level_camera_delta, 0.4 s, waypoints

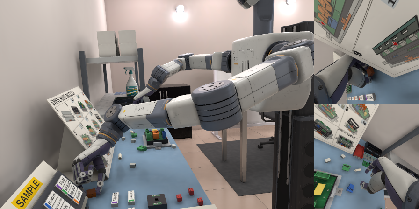R -92 252 1154, 0 100 0, -99 0 15, 18, tips 15 24 124, 15 70 125, 6 43 74, -10 40 66, -22 39 60. L -201 336 584, 15 85 -51, 96 0 30, 11, tips 15 -27 125, 15 -64 126, 6 -44 74, -10 -40 65, -22 -39 59. Base. Camera 351, -1 18 98, 100 6 0

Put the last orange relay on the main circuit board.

R500500500500500500499t500500500i500500500m500500500r500500499l500500500 L505488502500500500489t501484496i502515496m500500495r500500495l501500496 B500500500
